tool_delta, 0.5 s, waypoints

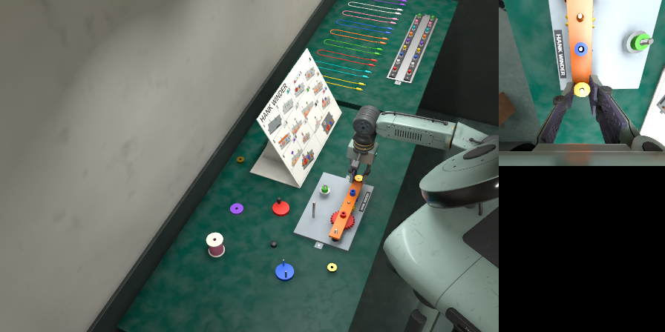R 283 1293 1152, 0 100 -1, -89 0 45, 25. Base. Camera 1361, -4 73 69, 100 6 0

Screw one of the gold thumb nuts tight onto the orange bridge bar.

R499500499500500510475 B500500500
